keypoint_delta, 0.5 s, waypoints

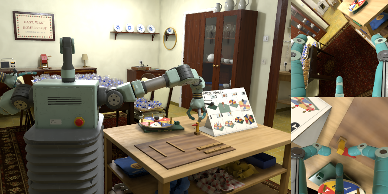R 340 471 1559, 9 99 5, -85 10 -52, 40, tips 0 -28 133, 24 14 133, -24 14 132. L -718 275 1608, 82 35 46, 41 21 -89, 142, tips 0 82 147, 71 -41 147, -71 -41 147. Base. Camera 572, 0 20 98, 100 -2 0

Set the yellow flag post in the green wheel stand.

R499550498496500501505500505t500503500i498499500m501499500 B500500500
